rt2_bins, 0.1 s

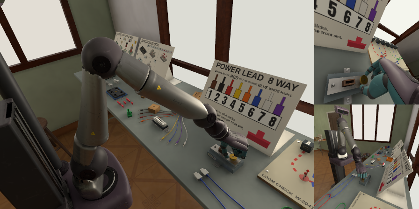R 526 -184 58, -1 1 -100, 85 -52 -1, 18, tips 15 24 124, 15 70 126, 6 43 74, -10 40 66, -22 39 60. Base. Camera 70 -522 650, 38 75 -53, 85 -51 -12

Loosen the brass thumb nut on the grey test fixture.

0 128 128 128 129 129 103 207 128 128 128 128 128 128 128 128 128 128 128 128 128 128 128 128 128 128
